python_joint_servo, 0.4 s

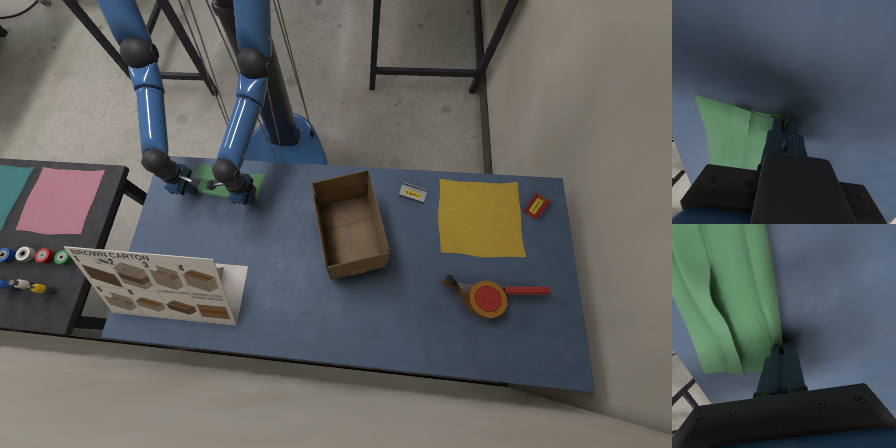R joints -16 21 51 1 -75 106, 513 -90 14, -4 1 -100, 100 -2 -4, 4. L joints -10 20 53 0 -76 99, 517 135 16, -5 0 -100, 100 -2 -5, 8. Torso joints 827. Base. Camera 932 583 1067, -33 -11 -94, -17 98 -6
right.servo_j([-0.272, 0.374, 0.896, 0.020, -1.308, 1.854])
right.gripper.move(0.004)
left.servo_j([-0.178, 0.354, 0.933, 0.008, -1.333, 1.724])
left.gripper.move(0.008)
torso.move(0.827)
base.move(0.000, 0.000, 0.000)

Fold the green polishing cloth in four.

right.servo_j([-0.278, 0.345, 0.973, 0.013, -1.356, 1.862])
right.gripper.move(0.006)
left.servo_j([-0.179, 0.330, 0.996, 0.007, -1.372, 1.726])
